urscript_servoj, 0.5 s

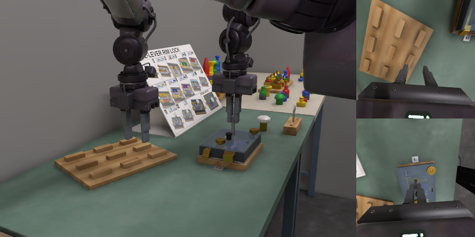R joints 108 7 -110 108 -68 11 80, 371 30 949, 0 0 -100, -94 -35 0, 7. L joints 113 59 -123 109 -74 7 70, 446 297 943, 0 -1 -100, -93 -37 1, 39. Torso joints 747. Base. Camera -214 708 1208, 74 -61 -28, -64 -77 -2
servoj([1.8857, 0.1183, -1.9185, 1.8847, -1.1810, 0.1965, 1.3917]) # right
rq_move(239) # right
servoj([1.9798, 1.0295, -2.1551, 1.9070, -1.2831, 0.1234, 1.2150]) # left
rq_move(165) # left
set_torso([0.747])
set_base([0.000, 0.000, 0.0000])

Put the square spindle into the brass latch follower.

servoj([1.8594, 0.1115, -1.9399, 1.8729, -1.1666, 0.1699, 1.3837]) # right
rq_move(254) # right
